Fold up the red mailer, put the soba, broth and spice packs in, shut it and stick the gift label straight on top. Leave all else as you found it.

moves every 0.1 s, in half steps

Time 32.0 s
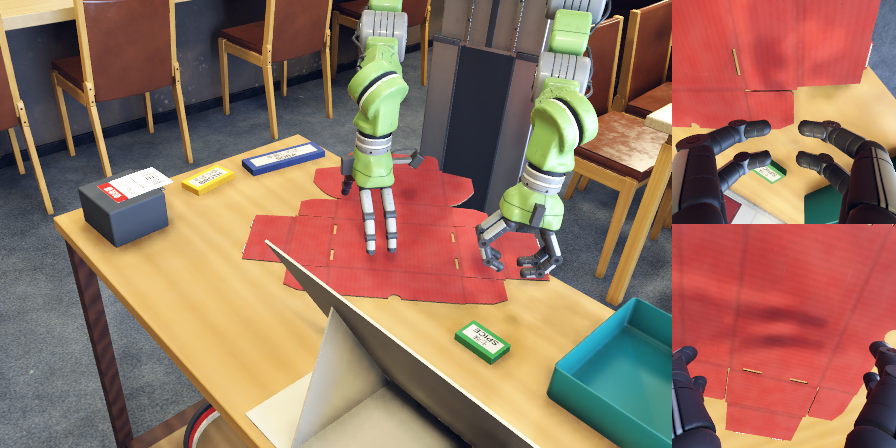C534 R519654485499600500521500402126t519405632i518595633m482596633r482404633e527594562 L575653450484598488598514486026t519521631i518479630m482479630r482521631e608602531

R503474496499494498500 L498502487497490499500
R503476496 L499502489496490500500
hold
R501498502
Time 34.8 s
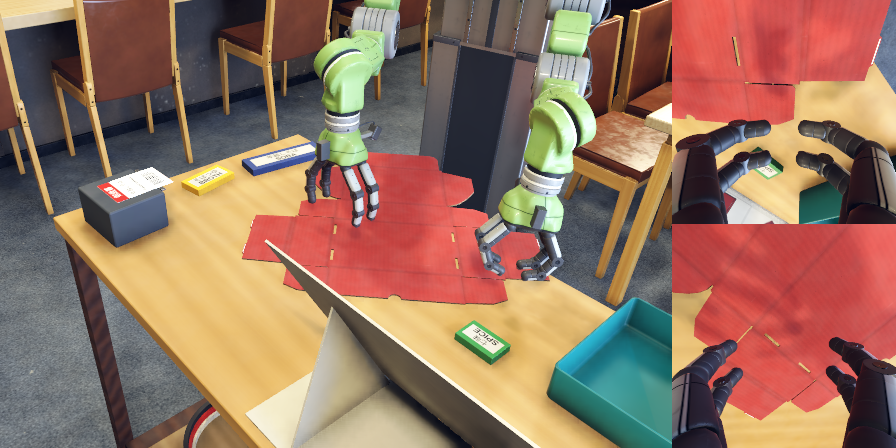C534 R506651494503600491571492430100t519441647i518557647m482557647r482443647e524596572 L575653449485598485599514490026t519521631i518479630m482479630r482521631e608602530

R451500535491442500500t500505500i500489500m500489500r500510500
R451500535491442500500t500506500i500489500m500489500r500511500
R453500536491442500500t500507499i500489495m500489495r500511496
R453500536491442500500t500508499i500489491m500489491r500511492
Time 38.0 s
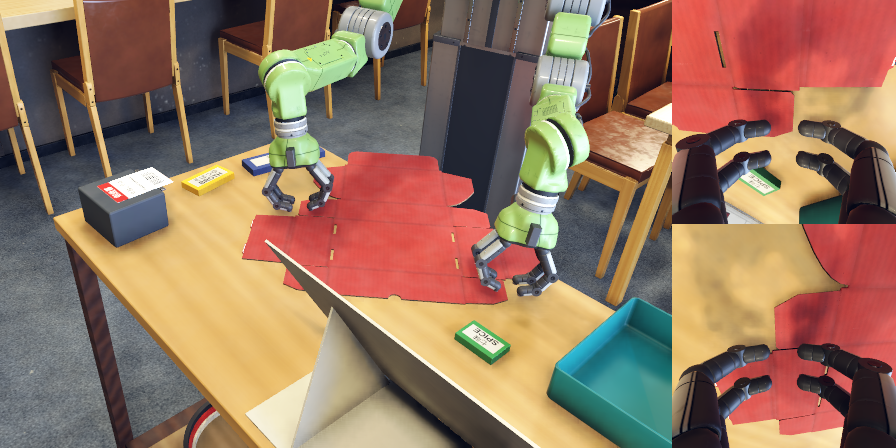C534 R489662506513598485599486495026t519479631i518521631m482521631r482479630e519598582 L575661448485598485599514490026t519521631i518479630m482479630r482521631e608604531

R503526505 L500526504
R503526505 L499526503
R502518504 L497518504
R505510502 L495508503
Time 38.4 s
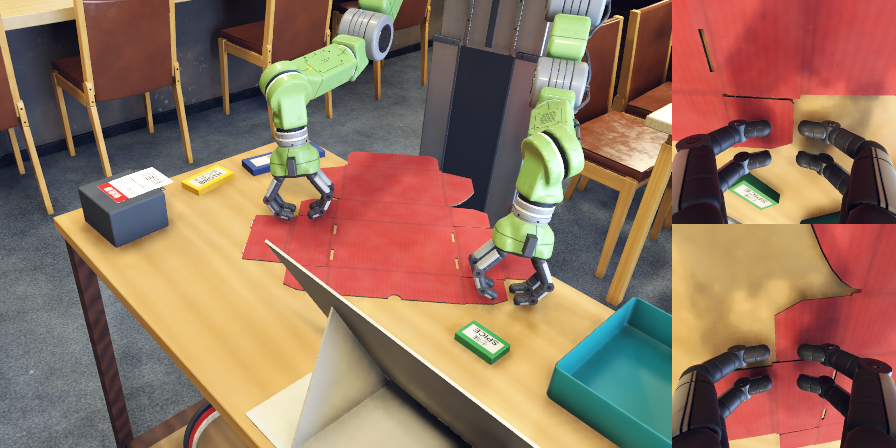C534 R489666506513598485599486495026t519479630i518521631m482521631r482479630e520600582 L574666449485598485599514490026t519521630i518479630m482479630r482521631e608605531

R511502504500502500500 L487502502
R509500513500508500500 L472500494500508500500
R502500523500514500500 L458500483500516500500
R498500528500518500500 L451500477500518500500
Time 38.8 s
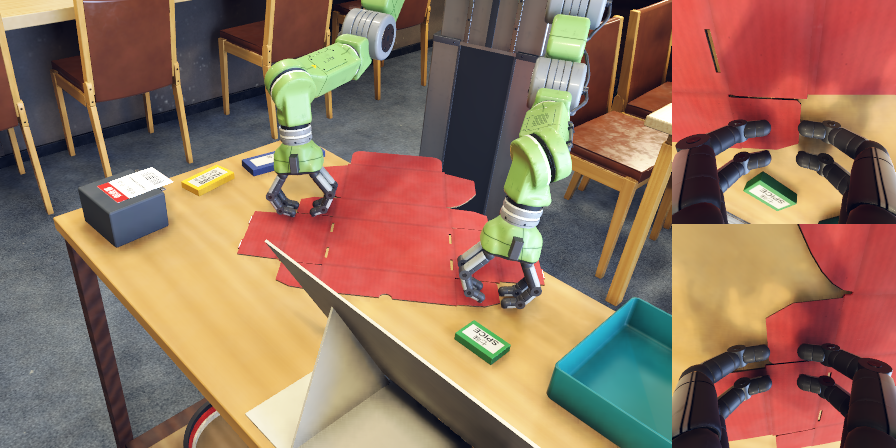C534 R490666509512598485598486488026t519479631i518521631m482521631r482479630e521600585 L568666446484598487598513483026t519521630i518479630m482479630r482521631e606604527

R496500529500520500500 L451500477500518500500
R495500527500520500500 L452500479498518501500t499501501
R497500526499520498500 L450500480498520501500
R500500527499518498500 L452500483501520502500
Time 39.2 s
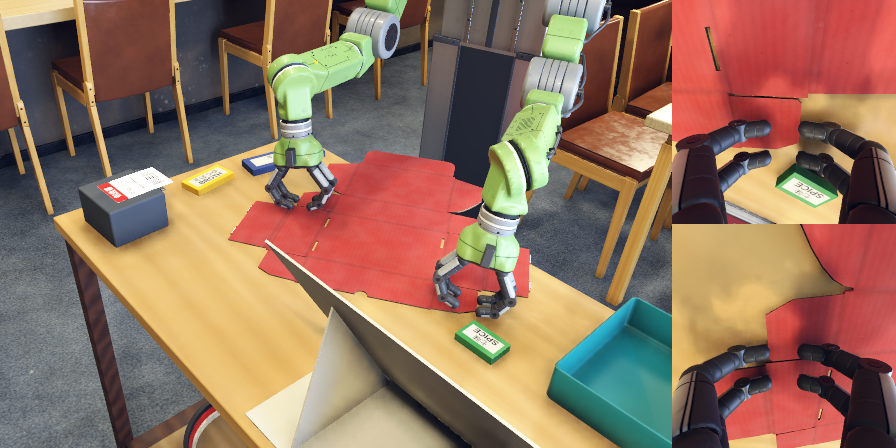C534 R489666515510598483595486473026t519479631i518521631m482521631r482479630e524601590 L557666441483598489594513469026t518521630i518479630m482479630r482521631e601601519

R502500528500518500500 L452500483501518502500
R504500527500520500500t500499500 L453500485498518501500
R505500529500520500500 L452500488498520501500
R507500528500518500500 L451500491499520503500
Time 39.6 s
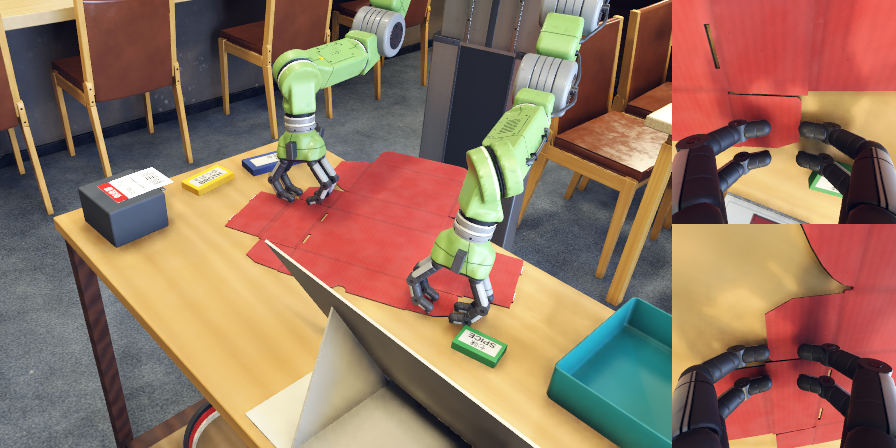C534 R490666521507598482591486460027t519478630i518521631m482521631r482479630e527602596 L546666438482598492589513456026t518522630i518479630m482479630r482521631e595598512

R506500526500518500500 L451500491499518503500
R507500523500518500500 L452500492498518501500
R507500523500518500500t499500501 L454500493500518500500
R505500515500512500500 L471500496
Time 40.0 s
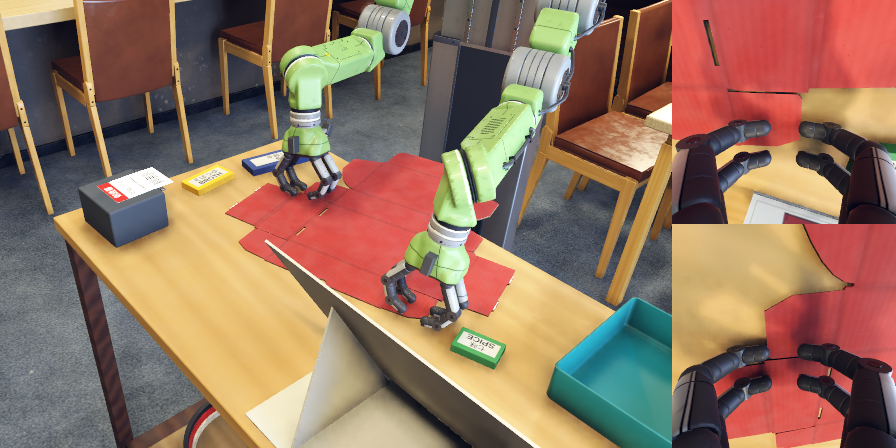C534 R491666525504598481585486449027t518479631i518521631m482521631r482479630e531602601 L536666437481598495582513445027t518522630i518479630m482479630r482521631e588593506

L490500498
L500500500499500503500t501500501
L501500502
hold
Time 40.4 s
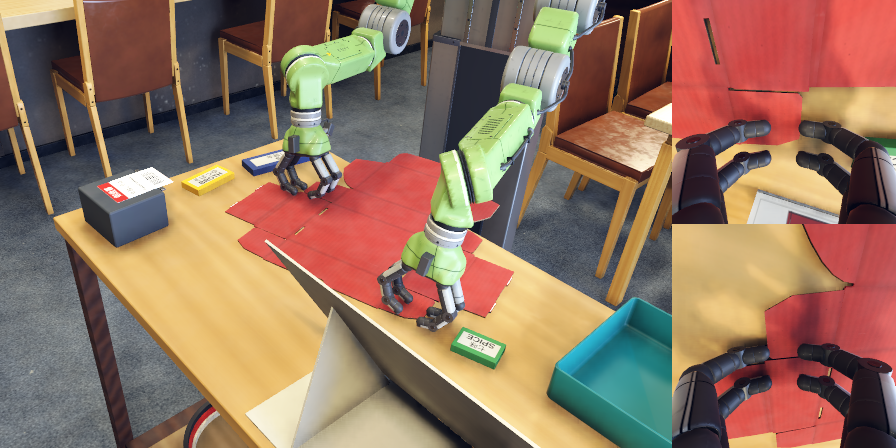C534 R491666526504598481584486448027t518479631i518521631m482521631r482479630e531602602 L536666436480598495582514445027t519522631i518479630m482479630r482521631e588592505

L502496504t500499501
L504468505
Rt501500500 L511438513
L530442543
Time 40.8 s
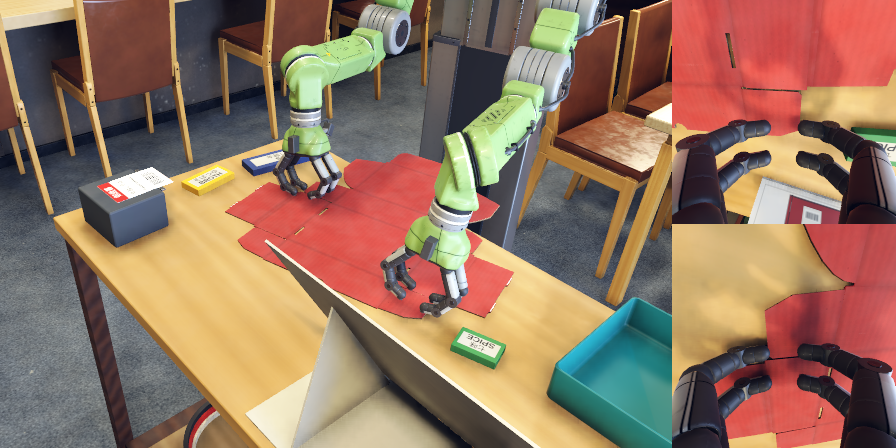C534 R491666525504598481584486448027t518479631i518521631m482521631r482479630e531602602 L537658438480598494582514445026t519521632i518479630m482479630r482521631e589593507

L553466576t500500499
L566484594502500499500
L568494598
Rt500500501 L569500600
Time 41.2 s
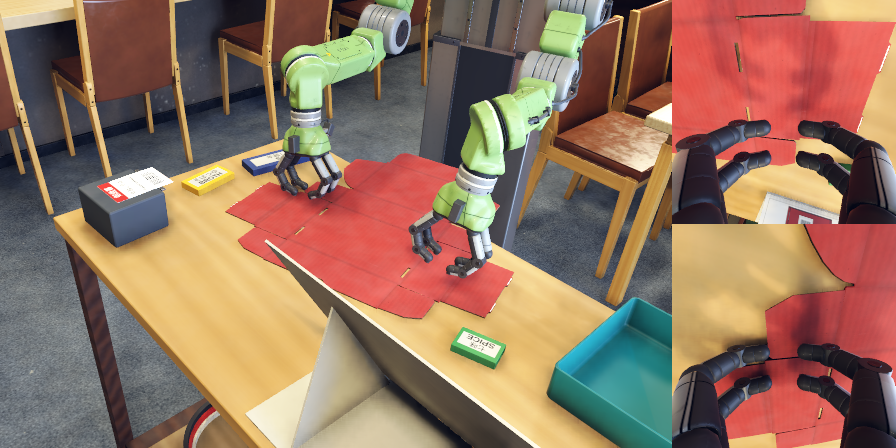C534 R491666526504598481584486448026t519479630i518521631m482521631r482479630e531602602 L550655458480598494582514445026t519521631i518479630m482479630r482521631e601601525

L568502598504500498500
L566502594
L559506585
L542522559501498497500
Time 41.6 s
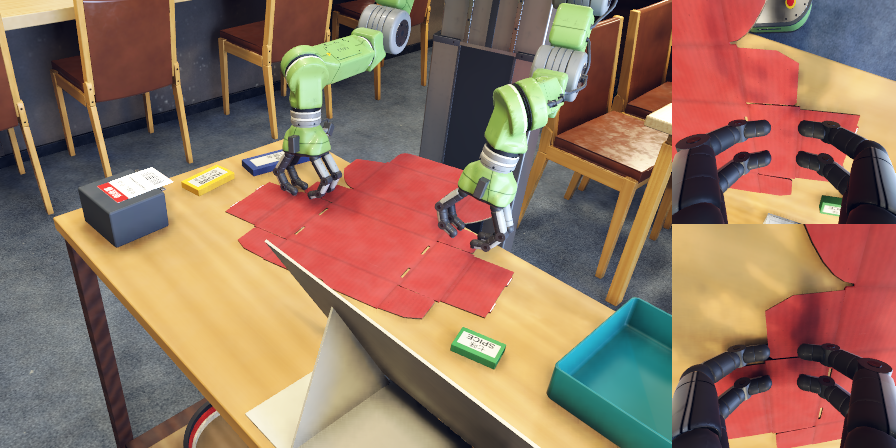C534 R491666526504598481584486448026t519479631i518521631m482521631r482479630e531602602 L563657477480598495582514445026t519521631i518479630m482479630r482521631e612604545

L523534533
L509526513502500499500
hold
hold
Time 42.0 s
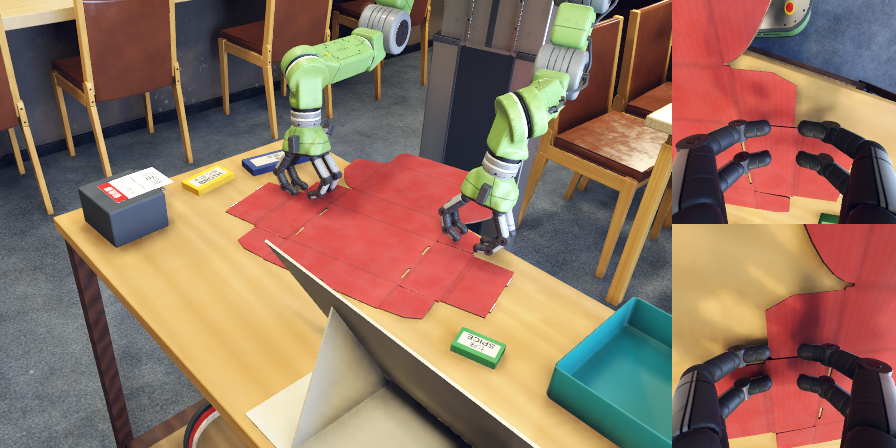C534 R491666526504598481584486448026t519479631i518521631m482521631r482479630e531602602 L565661479481598496583514445026t519521631i518479630m482479630r482521631e615605549

hold
Rt500499500
hold
hold
L502498499
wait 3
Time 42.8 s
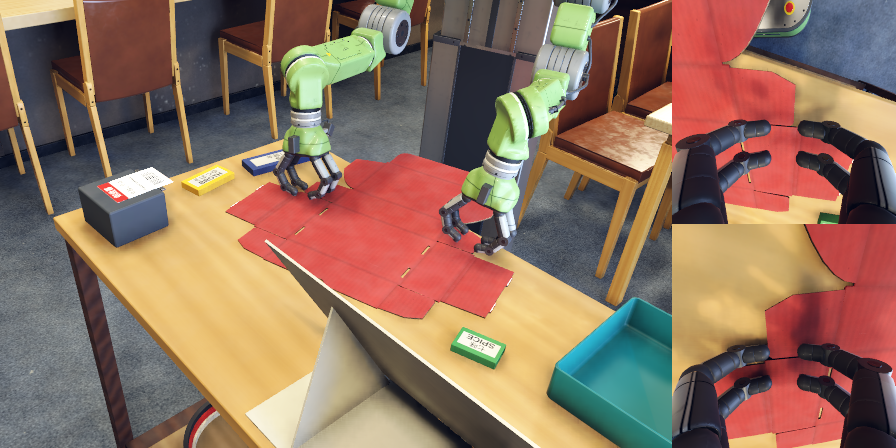C534 R491666526504598481584486448026t519479630i518521631m482521631r482479630e531602602 L565661479481598496583514445026t519521631i518479630m482479630r482521631e614605549

L501514502
L500528500
L498528501
Rt499499501 L498520501
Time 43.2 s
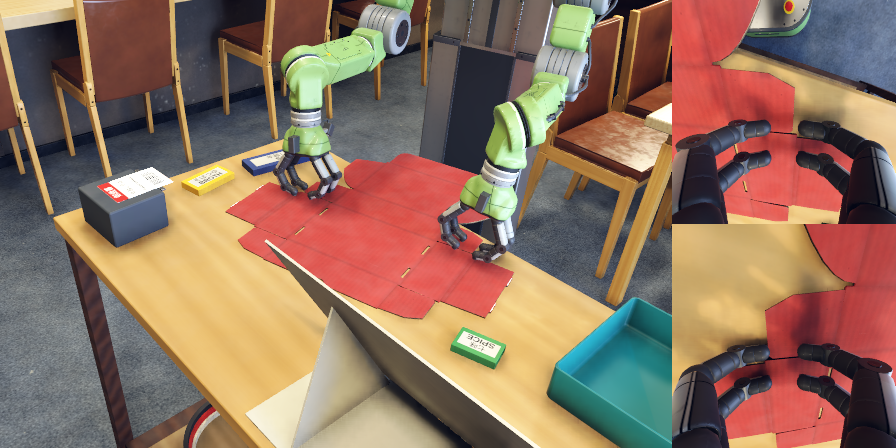C534 R491666526504598481584486448026t519479630i518521631m482521631r482479630e531602602 L565665479481598496583514445026t519521631i518479630m482479630r482521631e614606549

L500510500
hold
Lt500501501
hold
Lt500502501
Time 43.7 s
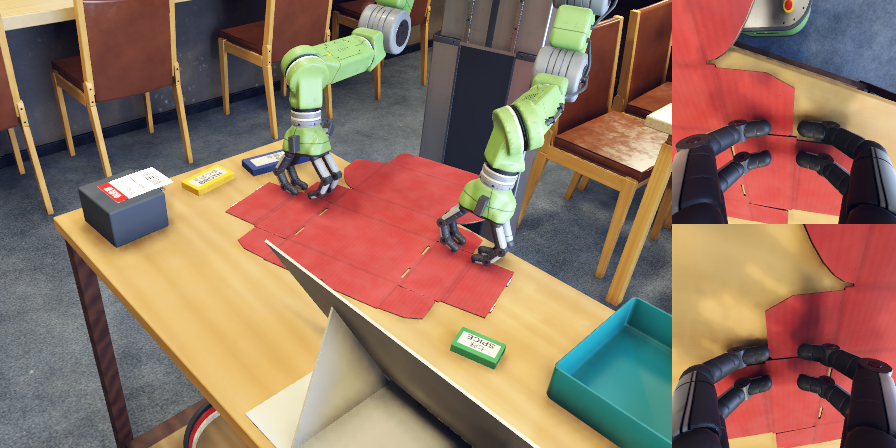C534 R491666526504598481584486448027t518479631i518521631m482521631r482479630e531602602 L565666479481598496583513445025t519520630i518479630m482479630r482521631e614606549

R499502503503500505500 L494502505498500496500
R499502503504500509500 L487500509494500492500t500502502
R503502501504500507500 L486500512
R507500496500500500500 L489500510
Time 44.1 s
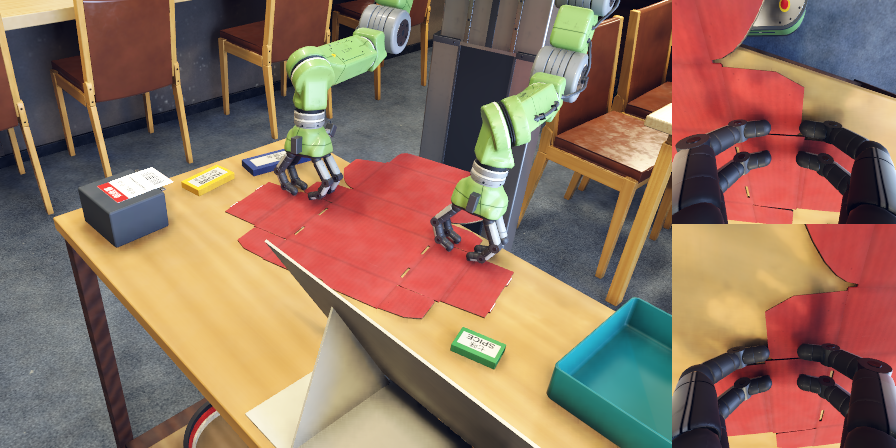C534 R491666526500599483585491448027t518478631i518521631m482521631r482479630e531602602 L563666480485599493583508445028t519523631i518479630m482479630r482521631e614606549

R506496499492498488500t501500501 L496498506508500512500t499500501
R503492501488496479500 L500494504515502522500
R501490502489498481500t501503500e499492498 L501490502512502521500t500497500
R502486499492498488500t501503499 L498486501506502513500t500496499
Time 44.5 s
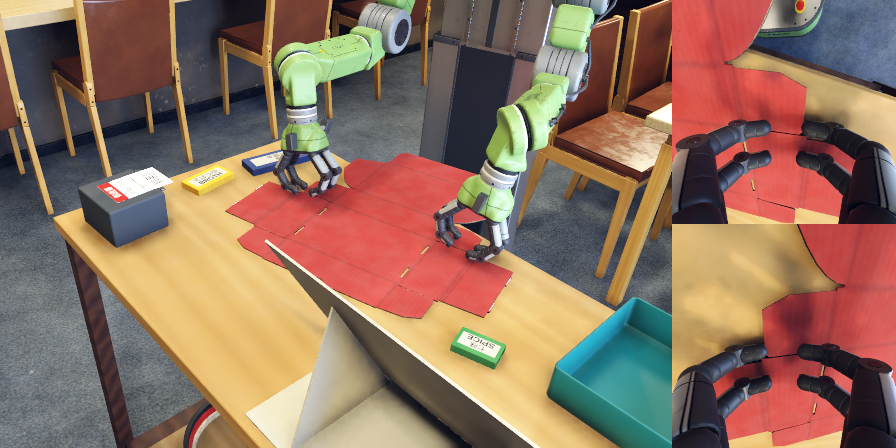C534 R492665526511597477584478450030t519476633i518521631m482521631r482479630e531602602 L562665480474597500581522445030t518525633i518479630m482479630r482521631e614605549

R504478498495500494500t500504498 L497478504504502507500
R508470498t500505497 L495470507t500494497
R516462492t500506497 L486462513
R524460486t500507497 L477460518t500493497
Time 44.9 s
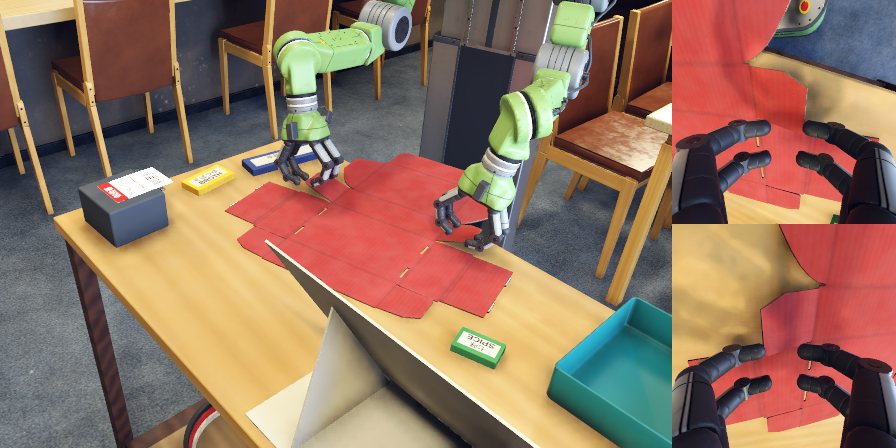C534 R493658524512596475584477451031t519474632i518521631m482521631r482479630e531600602 L561658481473596501580523444031t518526632i518479630m482479630r482521631e614604549

R533462481 L469462522t500491496
R542468477t500509497 L460468528
R549478472t500509498 L453478532t501490497
R552490470t500507500 L451488535503498501500t500493500
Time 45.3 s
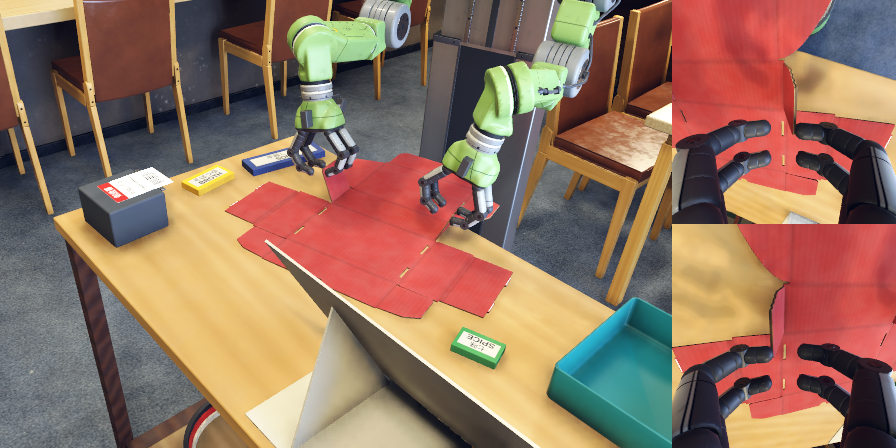C534 R501650519513596476584477451021t519484625i518521631m482521631r482479630e531599601 L553650486473596501580523444021t518516625i518479630m482479630r482521631e613603548

R553498472502502504500 L451498537498498496500
R553506472504502509500t500498504 L455504535495498494500t500502504
R548514474504502507500t500495506 L473506522t500505506
R541520475502502504500t499493506 L491500509t501506506
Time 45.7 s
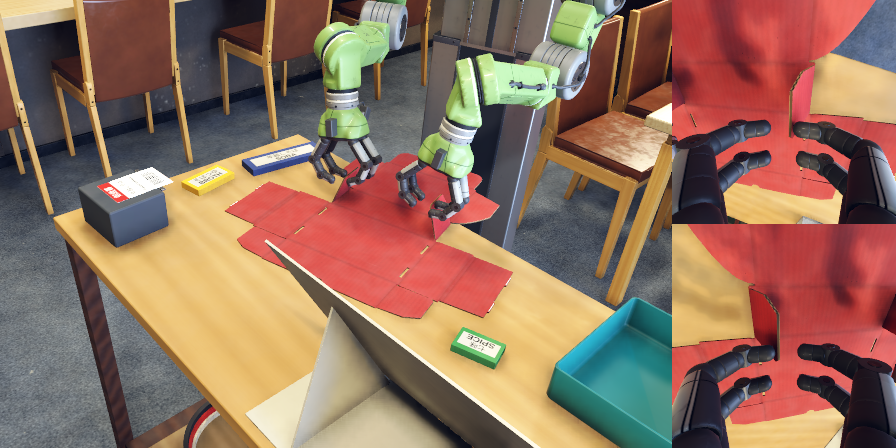C534 R511652513508597479584482449022t519483630i518521631m482521631r482479630e530600600 L545651491477597499581518445022t518517629i518479630m482479630r482521631e613603547

R534526479t499494504 Lt501505504
R530534483 L501498502500500500500t501504503
R522534487t500497501 Lt500503501
R516530492 L497500504
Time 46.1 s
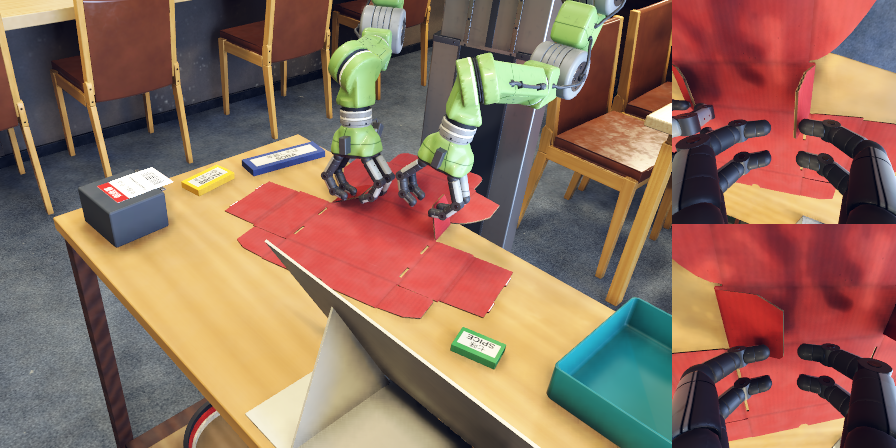C534 R517659510507598479584483449027t518478632i518521631m482521631r482479630e530601598 L545651491477597499581519445027t519522633i518479630m482479630r482521631e613603547

R510520497 L484508512499500498500t500501499
R503506501t500499500 L469516519t500500499
R484480512 L469528522499498498500
R461460526t500500499 L474536519t499499499
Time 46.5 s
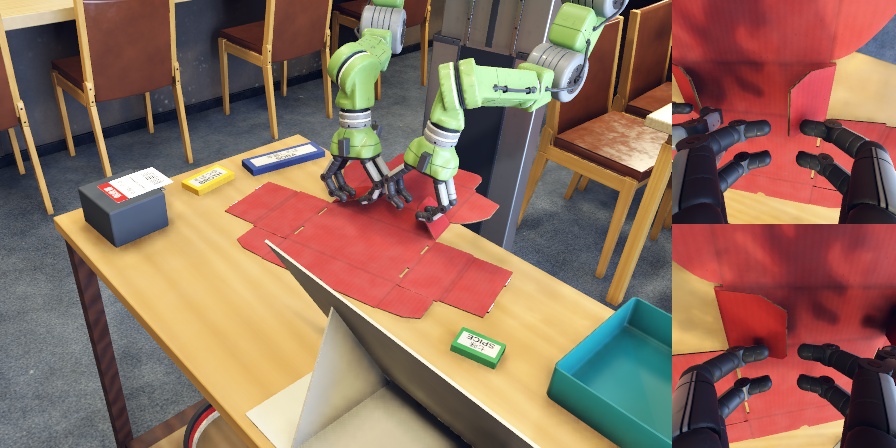C534 R515658511508597479584482449028t518477632i518521631m482521631r482479630e530602598 L540655495479598498582517445028t519523632i518479630m482479630r482521631e611604546

R445464538 L481534516t499499499
R442478540t500501499 L486530512t499499499
R451480533 L491520509t500499499
R465476524 L499508503
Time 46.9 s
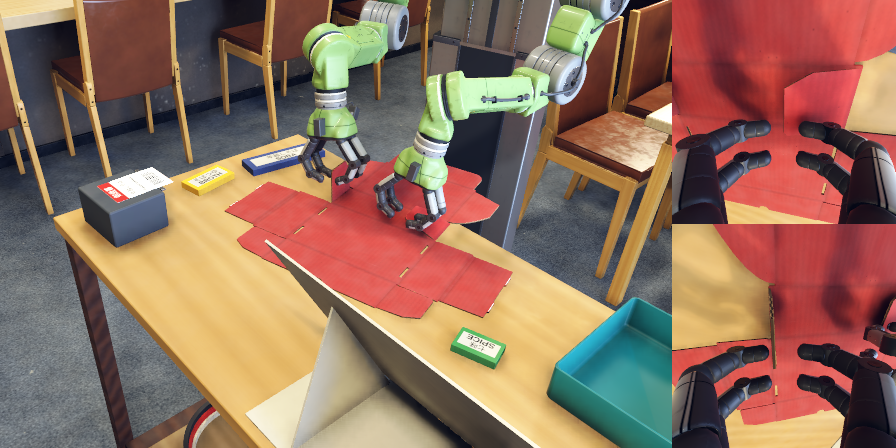C534 R504652518508597478584482449027t518478631i518521631m482521631r482479630e531600601 L537661497479598498582517445026t518521630i518479630m482479630r482521631e611605546

R482480513 L520482490
L542460477
L557464466
L560478464
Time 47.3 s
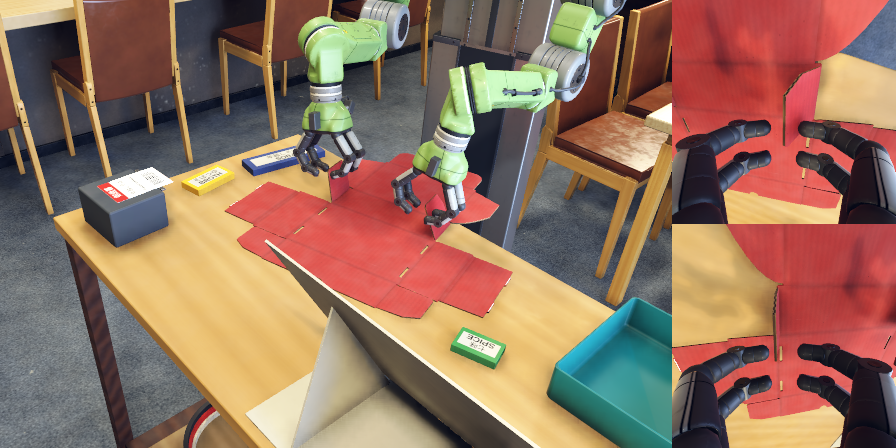C534 R502651519508597479584482449027t518478631i518521631m482521631r482479630e531599601 L546655491478597498582518445026t518521630i518479630m482479630r482521631e613604547

L549478469
L536474478
L519480489
hold
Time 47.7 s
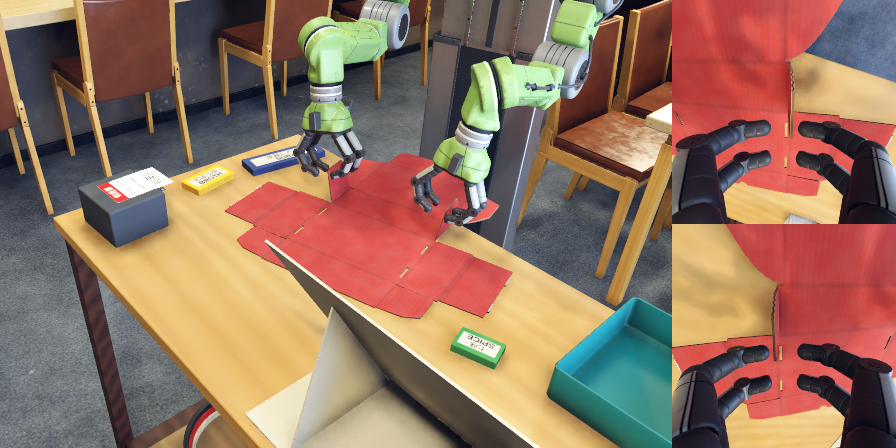C534 R502651519508597479584482449027t518478631i518521631m482521631r482479630e531599601 L552651487478597498582517445026t518521630i518479630m482479630r482521631e613603548

hold
hold
hold
R477496471 L482496469
R452492439 L460492433
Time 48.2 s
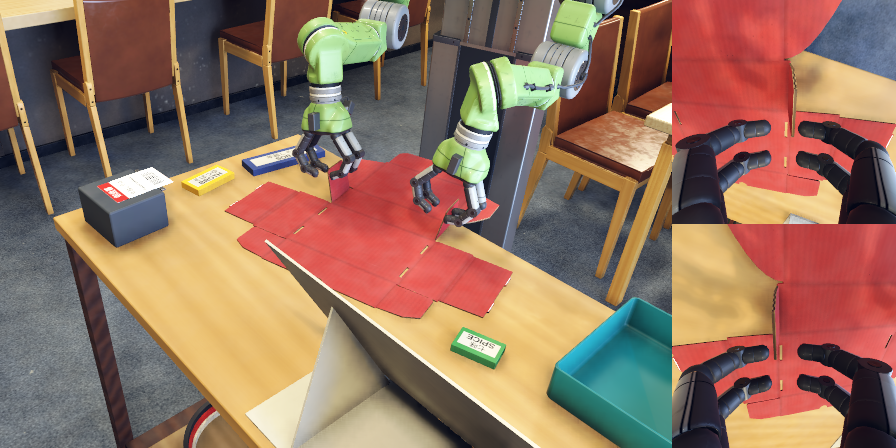C534 R501651517508597479584482449027t518478631i518521631m482521631r482479630e529599599 L551651485478598498582517445026t518521630i518479630m482479630r482521631e611603545

R430492416501500502500 L448492403
R416496410 L449496387497500499500
R403500416499500503500 L463502380
R397506430500500504500 L480506378496500500500
